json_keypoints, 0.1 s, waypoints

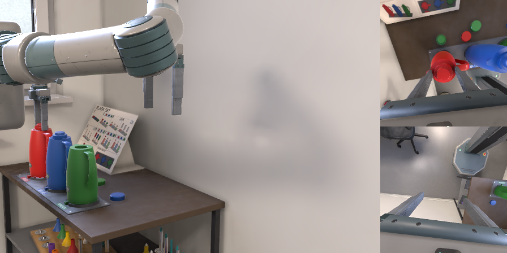R 398 -389 446, 0 0 -100, 0 100 0, 128. L 380 578 235, 0 0 -100, 2 -100 0, 73. Base. Camera -243 -1421 626, 57 80 -19, 82 -58 2
{"right": {"points": [398.1, -388.2, 565.7, 397.8, -462.8, 446.0, 397.7, -314.8, 445.4]}, "left": {"points": [380.7, 577.9, 354.7, 381.2, 531.1, 234.8, 379.5, 624.0, 234.5]}, "base": [0.0, 0.0, 0.000]}

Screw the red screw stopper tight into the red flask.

{"right": {"points": [397.7, -389.7, 565.5, 397.6, -463.6, 445.4, 397.6, -315.6, 445.5]}, "left": {"points": [380.9, 578.4, 355.9, 381.7, 531.7, 236.0, 379.6, 624.6, 235.7]}, "base": [0.0, -0.3, 0.000]}
